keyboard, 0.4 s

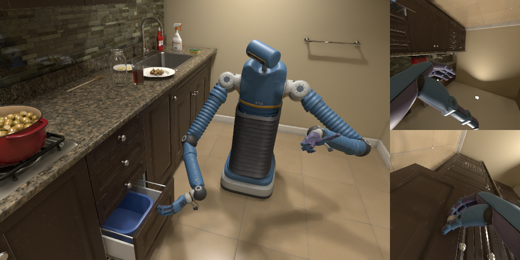R -162 1096 1074, -90 38 23, -30 -14 -94, 25, tips 15 18 146, 23 59 142, 6 57 145, -11 49 137. L 592 570 971, 7 -57 -82, 88 -35 32, 116, tips 15 27 139, 23 -111 142, 6 -111 142, -11 -112 137. Camera 1335, 1 47 88, 100 -3 0

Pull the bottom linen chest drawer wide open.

R> d93 s31 x15 L> d1
